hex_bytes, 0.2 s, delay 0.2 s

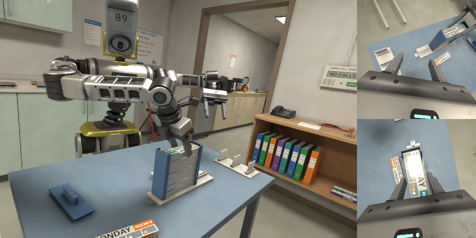R 39 239 585, 35 87 35, 71 0 -71, 54. L 178 165 811, 9 72 -69, -99 -1 -13, 66. Base. Camera 1232, 3 24 97, 99 -13 0

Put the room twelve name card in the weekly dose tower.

83980079C8008008008277D57AF82F7B57E4856C39800800800
